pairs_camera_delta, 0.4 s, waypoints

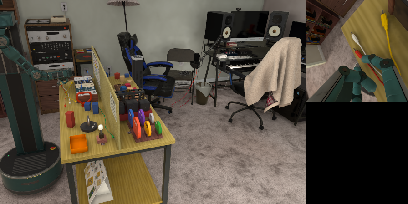R -859 -182 2382, -41 53 74, 53 80 -29, 31, tips 0 28 103, 18 11 152, -19 11 152. Base. Camera 1792, 3 -89 -45

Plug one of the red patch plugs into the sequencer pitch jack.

position x=-22 y=-8 z=+33 rotation rx=-0.4 ry=+10.4 rz=+5.2 grip=+1 thumb thumb_x=+0 thumb_y=+1 thumb_z=+1 index index_x=+0 index_y=+0 index_z=+0 middle middle_x=+0 middle_y=+0 middle_z=+1 | base forward=+0 left=+0 turn_left=+0.0
